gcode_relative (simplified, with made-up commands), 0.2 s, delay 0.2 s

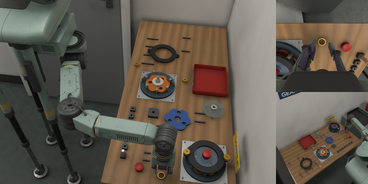R 681 -420 52, 0 0 -100, -100 1 0, 41. Base. Camera 666 -957 1140, -10 65 -76, 99 15 0

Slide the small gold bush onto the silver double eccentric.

G91 G1 X0.0 Y-0.1 Z-11.1
